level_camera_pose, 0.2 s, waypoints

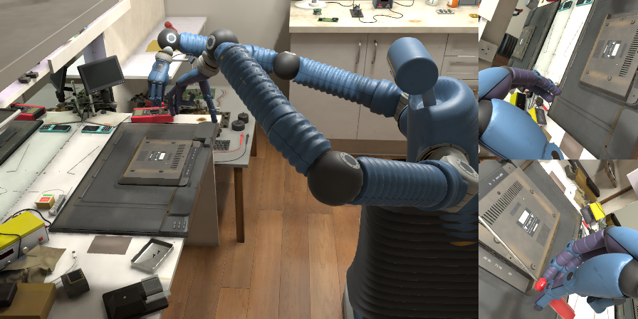R -325 762 1690, -15 99 2, -27 -2 -96, 15, tips 15 27 145, 23 57 142, 7 58 142, -9 36 58. L -147 612 1259, -7 99 -16, 87 -2 -50, 116, tips 15 27 139, 24 -111 142, 6 -111 142, -9 -31 71. Camera 952, -1 52 85, 100 3 0
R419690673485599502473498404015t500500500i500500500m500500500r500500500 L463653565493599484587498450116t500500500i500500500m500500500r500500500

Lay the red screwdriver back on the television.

R413705676485599503473499404000t501515499i498492497m499492497
